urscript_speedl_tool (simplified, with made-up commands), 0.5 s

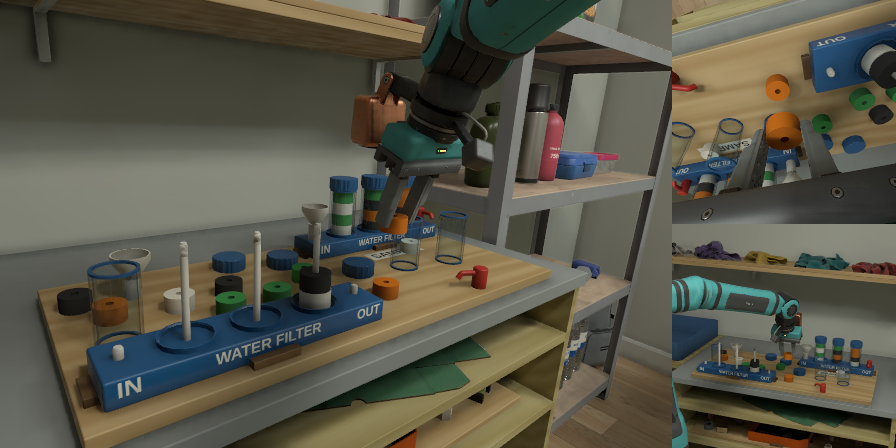R 87 129 568, -22 93 30, -79 1 -61, 35. Camera 267, 1 25 97, 100 -5 0

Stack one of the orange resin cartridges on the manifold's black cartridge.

speedl(in_tool([-0.008, 0.196, -0.063, 0.00, 0.00, 0.00]), a=5)
rq_move(188)
